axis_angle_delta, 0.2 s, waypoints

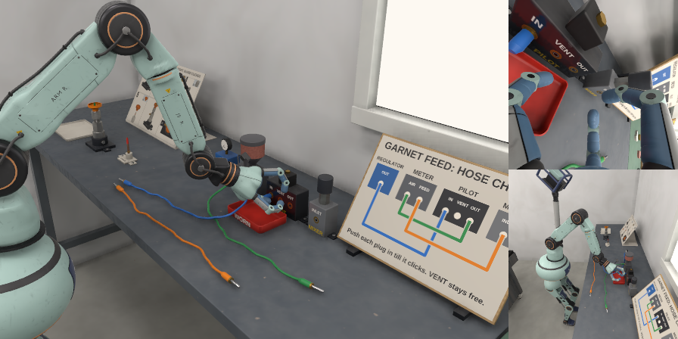R 596 -160 942, 80 -30 -52, 1 -86 51, 60, tips 0 -70 141, 19 11 133, -19 11 132. Base. Camera -92 -1037 1533, 51 75 -42, 83 -56 0

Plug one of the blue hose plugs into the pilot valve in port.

position: -1.9 -7.8 0.6; rotation: -0.39 0.20 -0.90 12.3; gripper: 1.9; thumb: 0.0 6.0 -1.9; index: 0.0 0.0 0.0; middle: -0.1 0.1 0.0
base: 0.0 -0.2 -0.3
